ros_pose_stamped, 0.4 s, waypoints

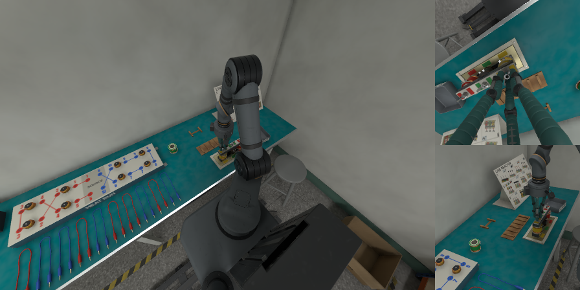R 413 -207 126, 0 -1 -100, -23 97 -1, 17. Camera 1 125 829, 50 -35 -79, -58 -82 0
pose: {position: {x: 0.4131, y: -0.2069, z: 0.1259}, orientation: {x: -0.114, y: 0.994, z: -0.003, w: 0.001}}
gripper: {position: 0.0166}

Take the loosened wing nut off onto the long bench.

pose: {position: {x: 0.4145, y: -0.2067, z: 0.1280}, orientation: {x: -0.131, y: 0.991, z: -0.004, w: 0.002}}
gripper: {position: 0.0001}
